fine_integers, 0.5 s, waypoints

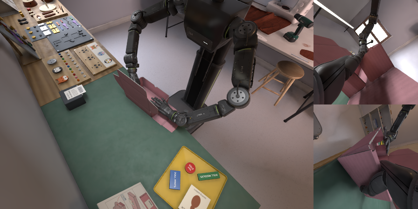R 514 -148 805, 46 2 -89, -7 100 -1, 19, tips 9 27 104, 17 59 105, 3 59 105, -11 59 102, -22 58 91. L 466 90 803, 0 -57 -82, -15 81 -56, 24, tips 46 -87 62, 22 -118 84, 4 -129 86, -15 -122 82, -33 -103 72. Base. Camera 846 465 1629, -38 -42 -83, -77 63 4
51419,-14750,80490,-969,26564,92,1897,932,2717,10432,1748,5858,10505,348,5891,10469,-1052,5858,10157,-2235,5800,9138,46599,9010,80267,2252,-29477,9194,2385,4629,-8720,6214,2224,-11817,8445,393,-12912,8568,-1455,-12157,8215,-3313,-10277,7240,0,0,0

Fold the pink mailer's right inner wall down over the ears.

52451,-14571,80522,-1568,26489,49,471,1015,2957,10326,1754,5529,10347,352,5765,10440,-1051,5603,10157,-2245,5826,9139,46548,8989,80072,2285,-29396,9172,2378,4594,-8737,6225,2241,-12021,8156,395,-12931,8524,-1449,-12125,8206,-3443,-10363,7003,2,-24,-4
